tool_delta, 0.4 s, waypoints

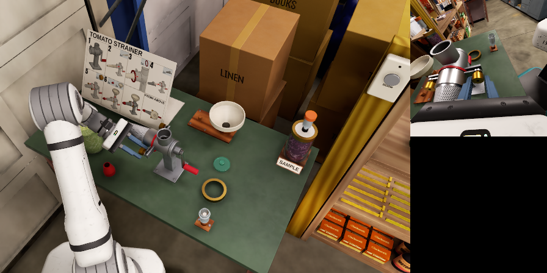R -206 969 642, 80 52 -31, -47 21 -86, 28. Camera 1111, 1 81 59, 100 -2 0

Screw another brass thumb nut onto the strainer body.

R521499487500500500499
